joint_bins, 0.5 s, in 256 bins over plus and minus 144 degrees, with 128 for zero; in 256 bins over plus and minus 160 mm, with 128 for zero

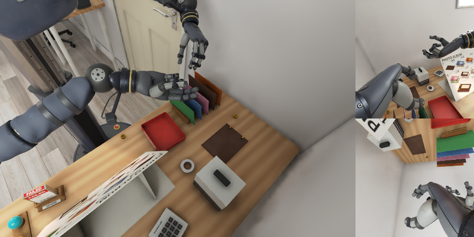R joints 22 28 -57 117 -24 -43 -95, 543 -21 398, 91 16 38, 24 54 -81, 61, tips 15 8 124, 24 81 125, 6 86 125, -10 40 67, -21 39 59. L joints 5 48 -17 110 89 -43 -14, 468 170 317, -1 -60 -80, -82 46 -34, 59, tips 15 -9 124, 24 -82 125, 6 -85 125, -10 -40 66, -22 -39 60. Torso joints 916. Base. Camera 640 -339 743, -20 53 -82, 92 40 3

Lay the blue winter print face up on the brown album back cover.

129 125 122 127 121 116 118 63 128 140 128 128 119 128 128 116 128 128 128 128 128 128 128 136 127 123 125 129 119 115 52 128 116 128 128 139 128 128 142 128 128 128 128 128 128 128 128 128 128 128
